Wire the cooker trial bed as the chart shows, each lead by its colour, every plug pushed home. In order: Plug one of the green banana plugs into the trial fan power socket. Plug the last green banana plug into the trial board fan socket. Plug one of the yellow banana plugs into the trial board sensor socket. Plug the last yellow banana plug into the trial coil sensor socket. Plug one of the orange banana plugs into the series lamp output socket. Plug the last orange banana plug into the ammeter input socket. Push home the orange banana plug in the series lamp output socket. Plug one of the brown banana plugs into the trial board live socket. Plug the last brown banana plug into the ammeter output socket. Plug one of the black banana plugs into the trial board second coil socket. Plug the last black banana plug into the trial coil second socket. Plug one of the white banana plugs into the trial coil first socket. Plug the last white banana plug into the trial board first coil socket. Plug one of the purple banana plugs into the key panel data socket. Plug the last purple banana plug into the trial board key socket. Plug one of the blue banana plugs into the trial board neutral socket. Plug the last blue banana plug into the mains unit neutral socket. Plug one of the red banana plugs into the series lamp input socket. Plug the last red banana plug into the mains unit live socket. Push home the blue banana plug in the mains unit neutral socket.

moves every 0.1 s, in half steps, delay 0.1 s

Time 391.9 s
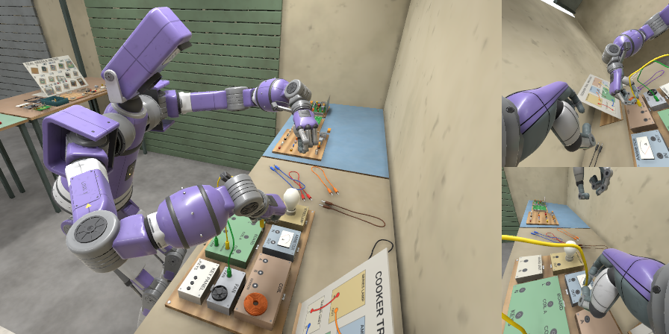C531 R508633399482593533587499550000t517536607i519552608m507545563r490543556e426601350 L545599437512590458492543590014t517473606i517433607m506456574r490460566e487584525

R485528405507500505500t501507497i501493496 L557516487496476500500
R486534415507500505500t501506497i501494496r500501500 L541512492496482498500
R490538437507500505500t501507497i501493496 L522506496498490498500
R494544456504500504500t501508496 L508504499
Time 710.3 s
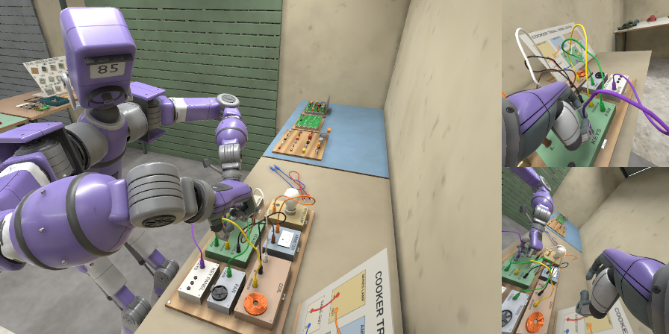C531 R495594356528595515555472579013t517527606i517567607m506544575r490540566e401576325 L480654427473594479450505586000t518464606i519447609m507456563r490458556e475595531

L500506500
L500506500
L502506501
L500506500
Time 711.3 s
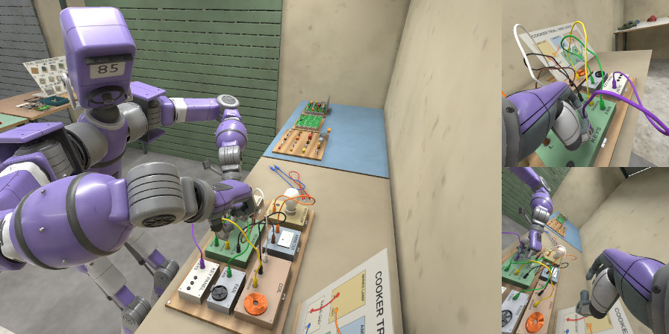C531 R495594356528595515555472579013t517527606i517567607m506544575r490540566e401576325 L480656427473594479450505586000t518464606i519447609m507456563r490458556e475596531

L500516500
L497520500
L496522502
L496524502
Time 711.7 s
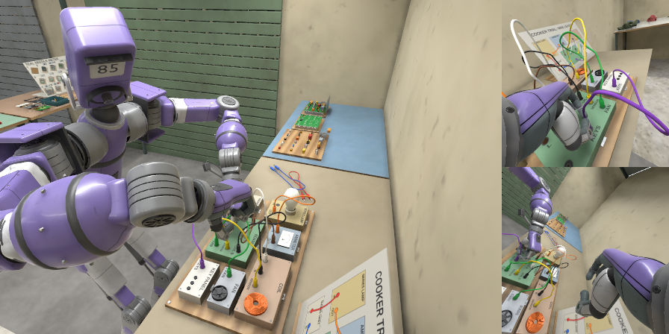C531 R495594356528595515555472579013t517527606i517567607m506544575r490540566e401576325 L480658426474594479450505586000t518464606i519447608m507456563r490458556e474597530

L495528503
L495530503
L492534504
L492534504
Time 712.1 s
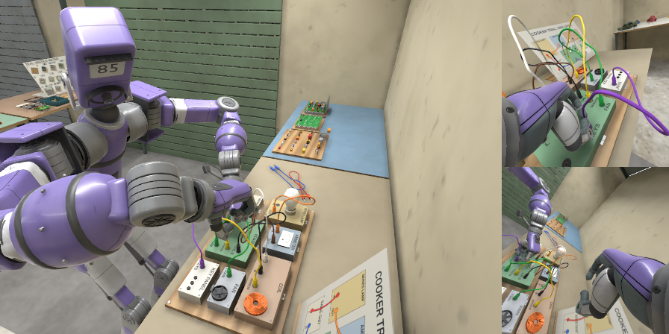C531 R495594356528595515555472579013t517527606i517567607m506544575r490540566e401576325 L480660427474594478450506586000t518464604i519447607m507456563r490458556e474598531

hold
hold
L493530505
L496520502
L497508500
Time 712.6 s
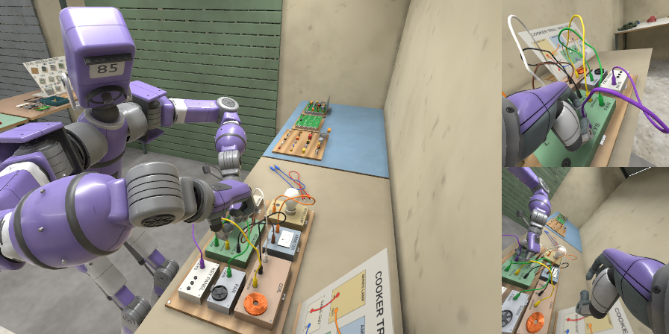C531 R495594356528595515555472579013t517527606i517567607m506544575r490540566e401576325 L480660427474594478450506586000t518464604i519446606m507456563r490458556e474598531

L498498499
L498494499
L498494499e503490500
hold
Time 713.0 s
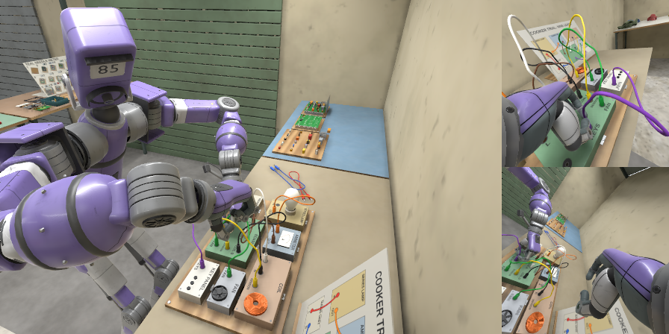C531 R495594356528595515555472579013t517527606i517567607m506544575r490540566e401576325 L480659427473594479450505586000t517464606i519447609m507456563r490458556e475597530

hold
Lt501491495m500499499r500499499
Lt501490495 E502500
E514500
Li502511493 E539500
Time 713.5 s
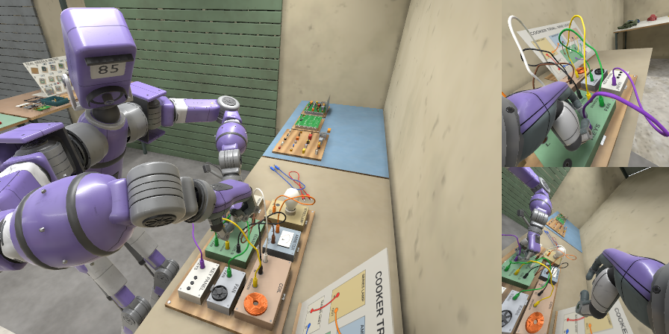C531 R495594356528595515555472579013t517527606i517567607m506544575r490540566e401576325 L480659427473594479450505586000t517464606i519447609m507455562r490457555e475597530

E570500
E601500
E627500
E647500
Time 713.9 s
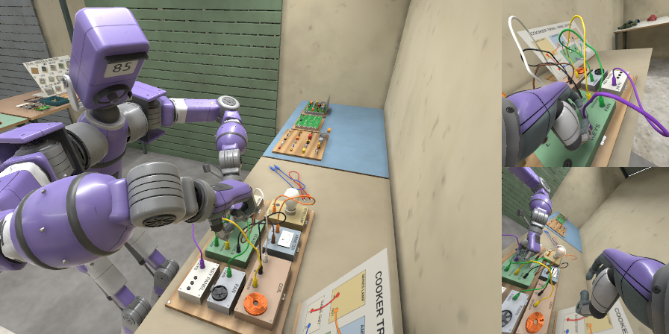C531 R495594356528595515555472579013t517527606i517567607m506544575r490540566e401576325 L480659427473594479450505586000t517464607i520448609m507455562r490457555e475597530

E656500
E655500
E646500
E627500
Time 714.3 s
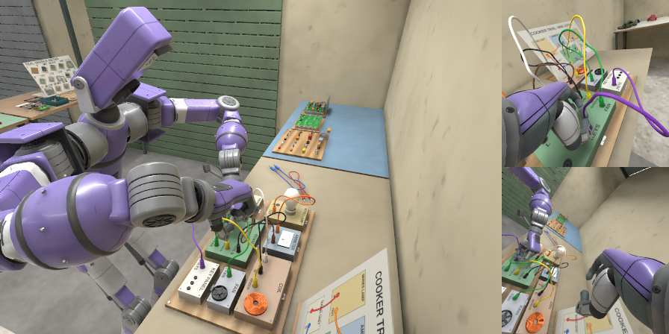C531 R495594356528595515555472579013t517527606i517567607m506544575r490540566e401576325 L480659427473594479450505586000t517464607i520448609m507455562r490457555e475597530

E600500
E567500
hold
hold
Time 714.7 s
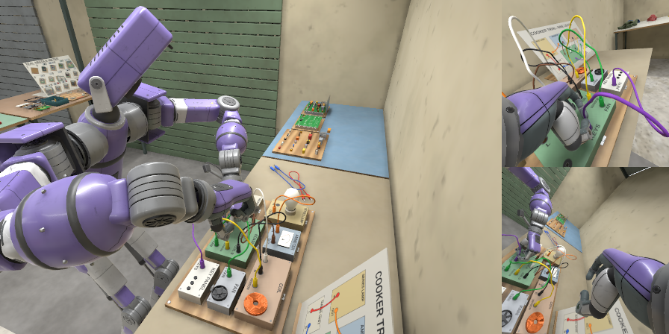C531 R495594356528595515555472579013t517527606i517567607m506544575r490540566e401576325 L480659427473594479450505586000t517464607i520448609m507455562r490457555e475597530

hold
hold
hold
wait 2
R489496503501506505500 L500502500t502491495i501510493m500500501r500501501
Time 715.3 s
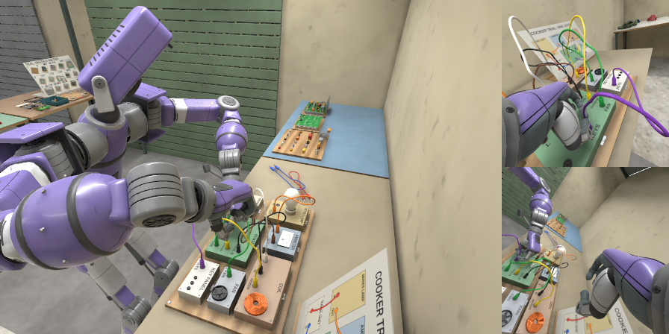C531 R495594356528595515555472579013t517527606i517567607m506544575r490540566e401576325 L480659427473594479450505586000t517464607i520448609m507455562r490457555e475597530

R477492507506510510500 L500504500t501498498i500501496m499501505r500502505
R468488511508514514500 Lt500506500i499489499m499503508r500503507
R462488513508516518500 L502500501t500510501i498486499m500501506r500501505
R457486514509518521500 L512488507t500511502i497486500m500500507r500501506
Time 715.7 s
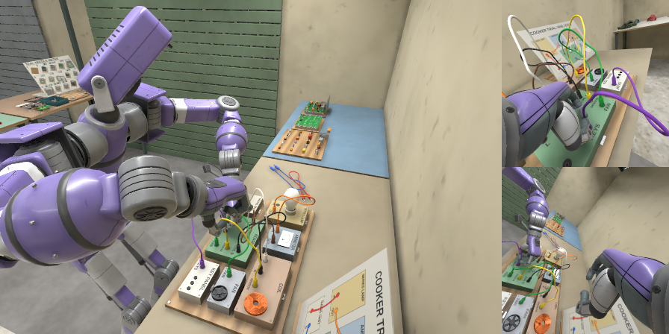C531 R490593357523596516562473574013t517527606i517567607m506544575r490540566e398575324 L480659427473594479450505586000t517464606i520445607m506456567r490459560e475597530

R453484517510520522500 L523476516t500505500i498494500m500499505
R450482517509522524500 L524466523
R451484516509522524500 L514460527
R451484516511522525500e471486497 L509450533r500500501
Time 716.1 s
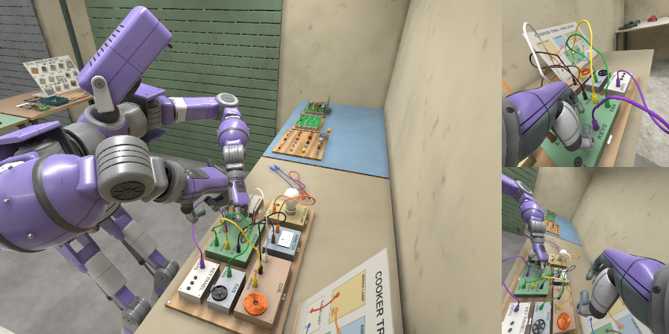C531 R480589361510597520576480562013t517527606i517567607m506544575r490540566e391573323 L484655429473594479450505586014t517474607i517432607m506456574r490460565e474594533

R451484516512520523500e467488497 L507440539
R453484517510520522500 L506432541
R454486515510520522500 L505426542
R461488515510516519500 L507420539501500503500
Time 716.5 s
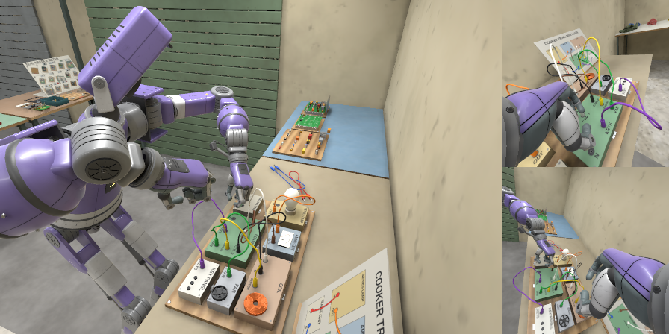C531 R469586365497596528588489547013t517527606i517567607m506544575r490540566e384571322 L486642438474594479450505586014t517473606i517433608m506456574r490460566e468588541

R467488513509514517500 L510410538
R474490508506512513500 L511404537502502504500e481468517
R481494505503508511500 L511402532502502504500
R489498503501504505500 L512402530501500505500
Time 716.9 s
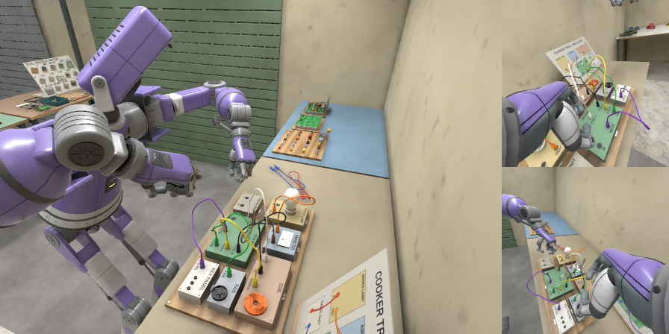C531 R461583368489593534593498536013t517527606i517567607m506544575r490540566e380570322 L487623446472594480450504586014t517473606i517433608m506456574r490460566e462582547

L512404530
L512406528501500503500
L513406526501500503500
L511418520502500504500e506474490
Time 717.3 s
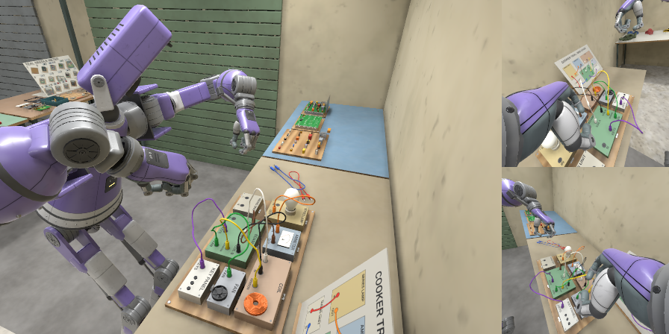C531 R460583368487593535594500534013t517527606i517567607m506544575r490540566e379570322 L490601453470593480450502586014t517473606i517433608m506456574r490460566e461577548

L510428519e507474488
L507444516e505482491
L505458512e505484491
L501478505501500503500e503490495
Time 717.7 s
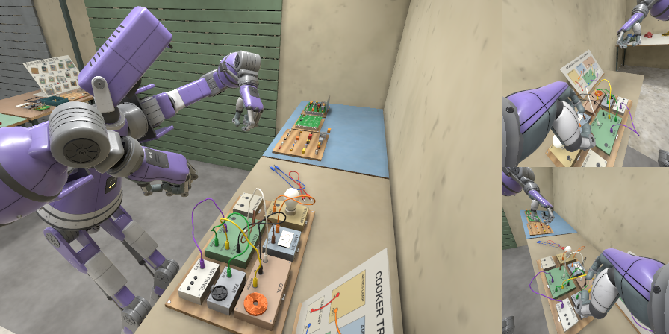C531 R460583368487593535594500534013t517527606i517567607m506544575r490540566e380571322 L492585457469593481450500586014t517473606i517433608m506456574r490460566e462572545

Le501496498
L500502500500500500500
L502502501
hold
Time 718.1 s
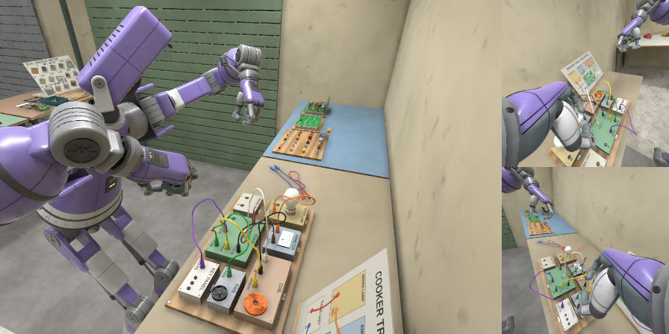C531 R460583368487593535594500534013t517527606i517567607m506544575r490540566e380571322 L492583458468593481450500586014t517473606i517433608m506456574r490460566e462572545

hold
B500503504
B501508511
B502514518
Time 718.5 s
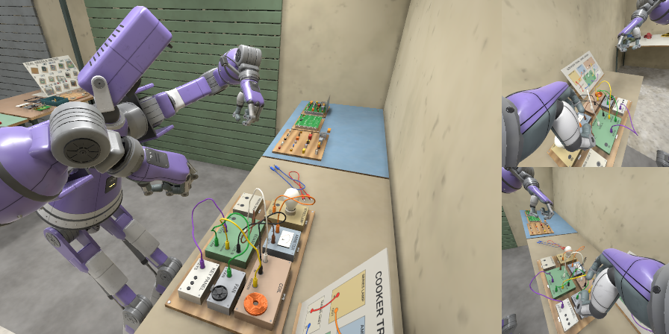C531 R460583368487593535594500535013t517527606i517567607m506544575r490540566e380571322 L492583458468593481449500586014t517473606i517433608m506456574r490460566e462572546

B502520525
B503525531
B503529537
B503532541
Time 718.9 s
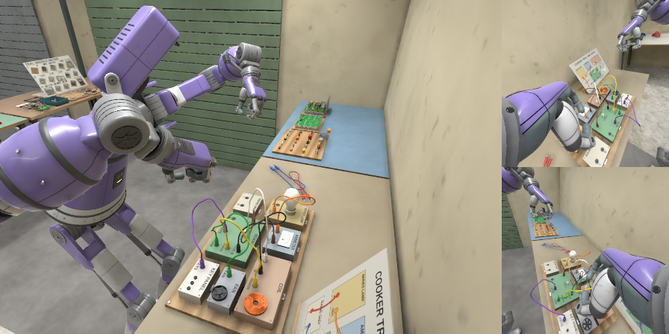C531 R469583382485593534591500541013t517527606i517567607m506544575r490540566e393571330 L495583474469593479443500582014t517473606i517433608m506456574r490460566e458572559

B503535544
B503536545
B503535545
B503535545
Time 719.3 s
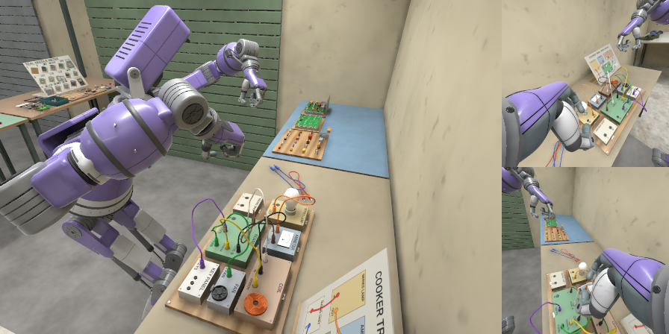C531 R483583409480593532585500553013t517527606i517567607m506544575r490540566e414571347 L497583503472593475433500574014t517473606i517433608m506456574r490460566e449572582

B503533542
B503530539
B502526534
B502522528
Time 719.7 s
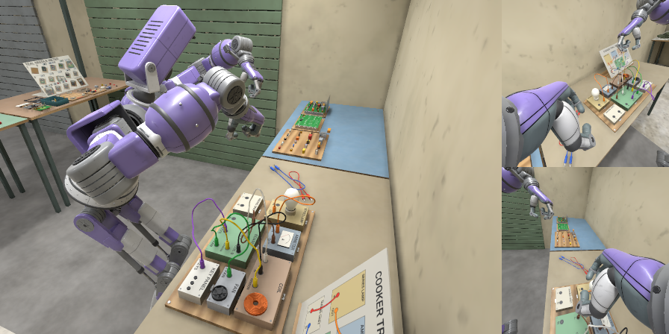C531 R494583437476593529577500563013t517527606i517567607m506544575r490540566e433571366 L495583532476593472424500565014t517473606i517433608m506456574r490460566e438572604

B502517521
B501511515
B501505507
hold
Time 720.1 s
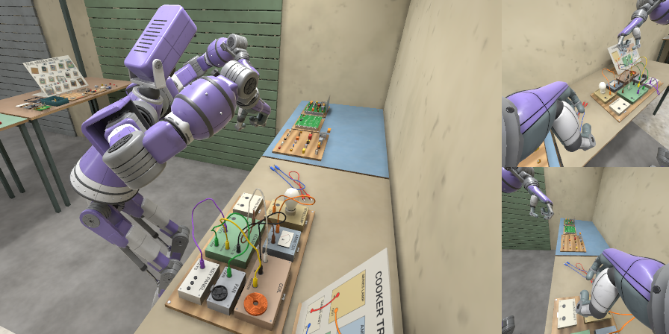C531 R498583452474593527573500569013t517527606i517567607m506544575r490540566e442571378 L492583547478593470420500560014t517473606i517433608m506456574r490460566e430572615

hold
hold
hold
hold
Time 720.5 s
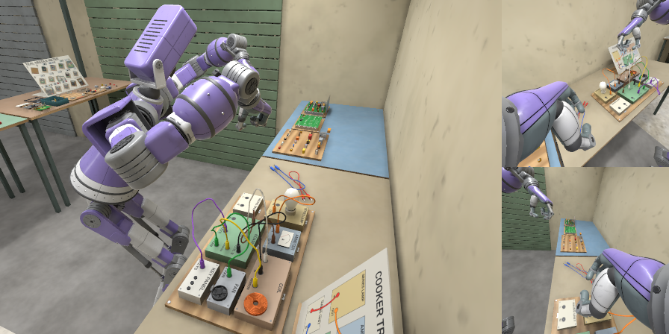C531 R498583452474593527573500569013t517527606i517567607m506544575r490540566e442571378 L492583547478593470420500560014t517473606i517433608m506456574r490460566e430572615

E490500
E466500
E434500
E401500
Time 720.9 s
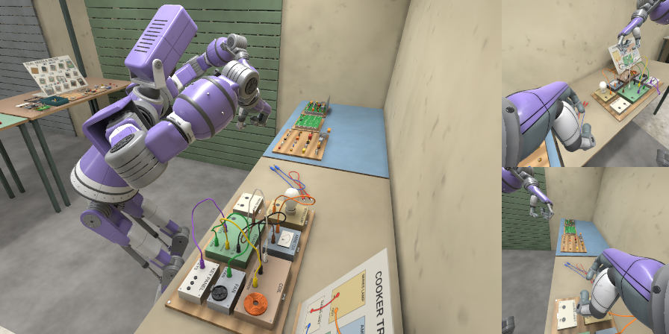C531 R498583452474593527573500569013t517527606i517567607m506544575r490540566e442571378 L492583547478593470420500559014t517473606i517433608m506456574r490460566e430572615

E374500
E358500
E353500
E362500
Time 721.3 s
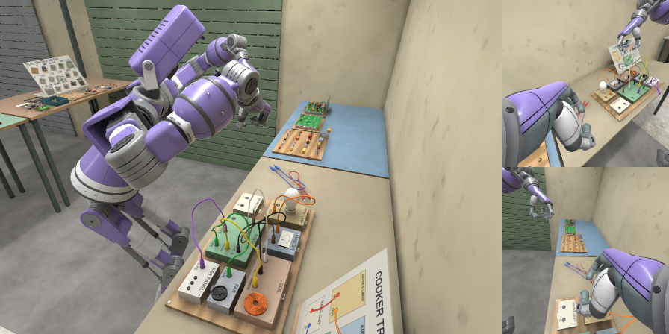C531 R498583452474593527573500569013t517527606i517567607m506544575r490540566e442571378 L492583547478593470420500559014t517473606i517433608m506456574r490460566e430572615

E383500
E413500
E450500
hold
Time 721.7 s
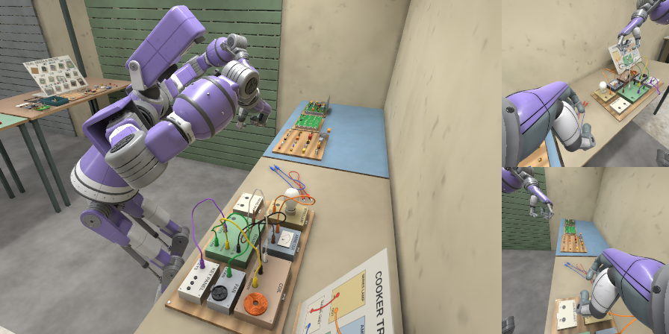C531 R498583452474593527573500569013t517527606i517567607m506544575r490540566e442571378 L492583547478593470420500559014t517473606i517433608m506456574r490460566e430572615

hold
hold
hold
hold
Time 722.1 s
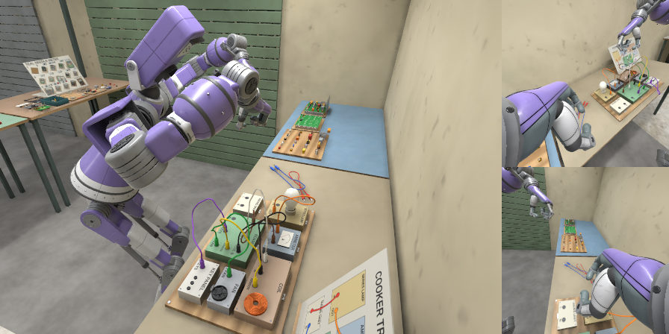C531 R498583452474593527573500569013t517527606i517567607m506544575r490540566e442571378 L492583547478593470420500559014t517473606i517433608m506456574r490460566e430572615

hold
R510514516498502498500t500503501i500497501 L499500504
R522530534t500504501i500495501 L496500509
R531542551495504497500
R537550559493504495500t501500500i500499499
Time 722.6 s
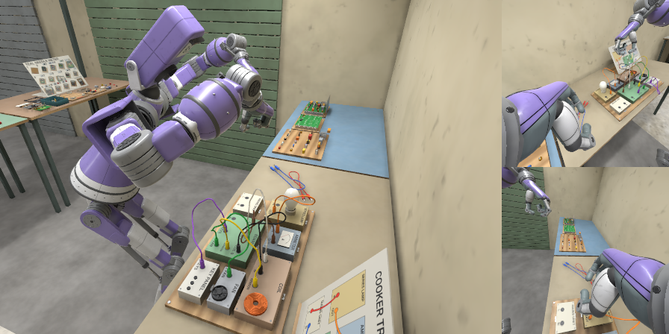C531 R502588458476594525574501567008t517531607i518563609m506543575r490540566e447570380 L492583548478593470420500559014t517473606i517433608m506456574r490460566e429572616

R541558567492504493500t501502499i501497498m500500499r500500499 L500500500
R544562570492506493500t500499500i500499500
R544564572492506493500t500500499i500498500e555494545
R544566572492506493500t500504498i500495498m500500498r500500498e554492550
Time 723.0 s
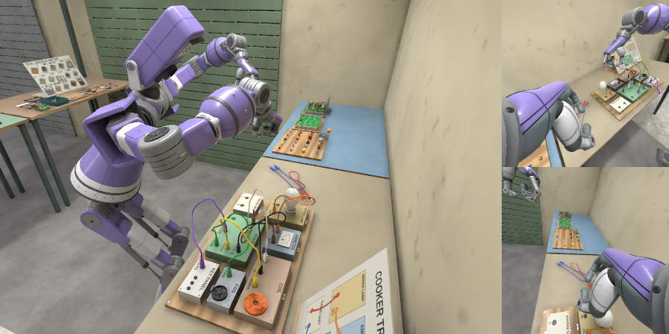C531 R510600471480596521576502565006t518531606i518562608m506543574r490540566e455570386 L492583548478593470420500559014t517473606i517433608m506456574r490460566e429572616

R542566571492508493500t500501500i500499500m500500501r500500501
R544568570492508491500t500501501i500501501m500500501r500500501
R544568570490508492500
R543570568490508492500
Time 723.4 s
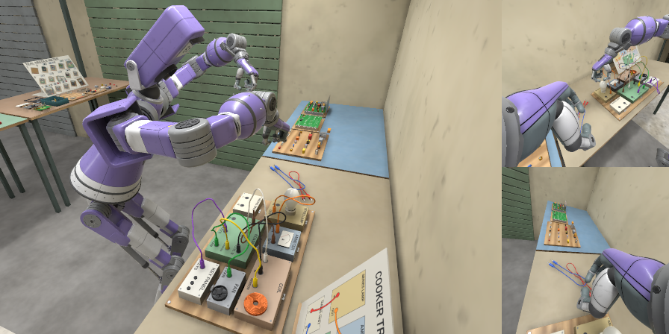C531 R521616488486598514579503561005t518533606i518561608m506543574r490540566e470570402 L492583548478593470420500559014t517473606i517433608m506456574r490460566e429572616

R543570568490508490500
R541572567490508490500e545510578
R541576567488510490500
R541574565485510489500
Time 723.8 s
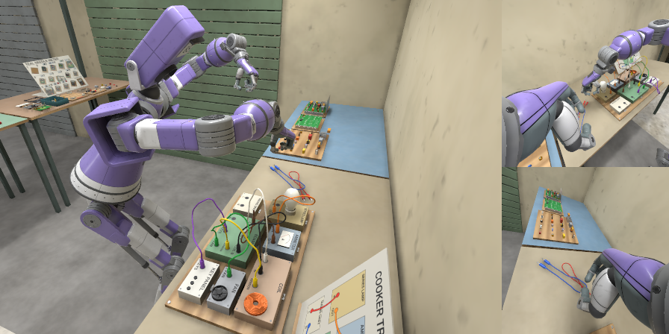C531 R529630500491599508582503557005t518533606i518561608m506543574r490540566e478572414 L492583548478593470420500559014t517473606i517433608m506456574r490460566e429572616

R538580563485512489500
R537580558485512487500
R534586554481514486500e517534599
R528584545480514484500e510536596
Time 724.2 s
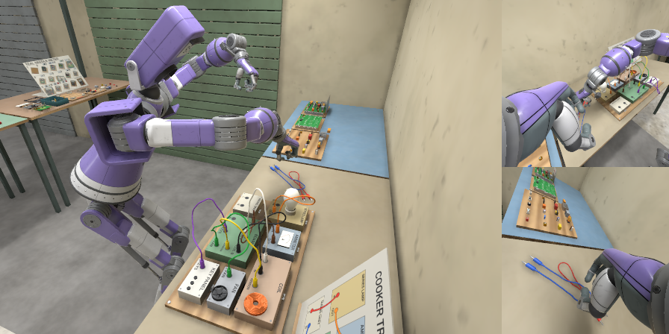C531 R539650515501600494587502549005t518533606i518561608m506543574r490540566e486581439 L492583548478593470420500559014t517473606i517433608m506456574r490460566e429572616

R517580529487510486500e505544569
R506574511492506493500e500544539
R504560499e498534519
R502546500500502498500
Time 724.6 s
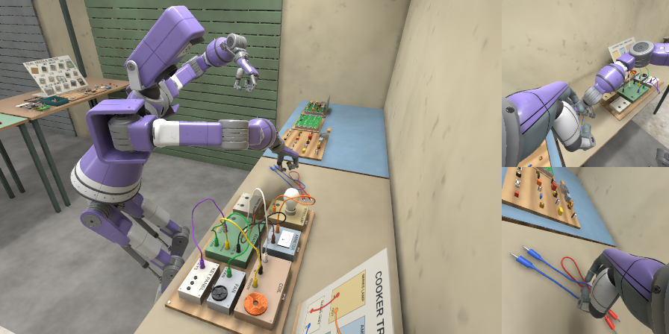C531 R541665518505599487590501544005t518533606i518561608m506543574r490540566e487589450 L492583548478593470420500559014t517473606i517433608m506456574r490460566e429572616

R502526500
hold
hold
hold
hold
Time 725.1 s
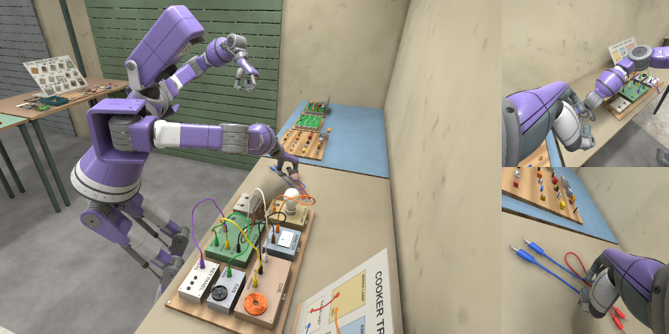C531 R541669518506599487590500544005t518533606i518561608m506543574r490540566e487591450 L492583548478593470420500559014t517473606i517433608m506456574r490460566e429572616

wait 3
R500516500
R502532502
R500536502
R500528502
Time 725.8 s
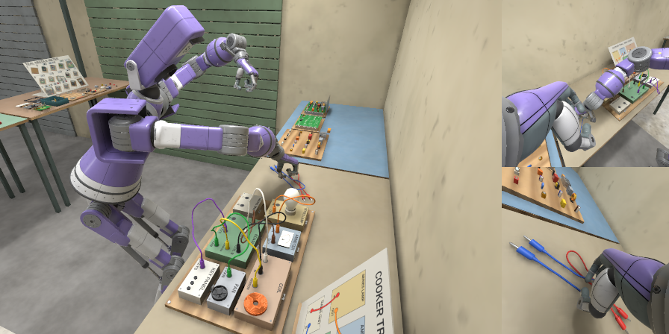C531 R542672518506599487590500544005t518533606i518561608m506543574r490540566e486594451 L492583548478593470420500559014t517473606i517433608m506456574r490460566e429572616

R500524500 L500498498
R500520500
R500512500 L500500500
Ri500501500
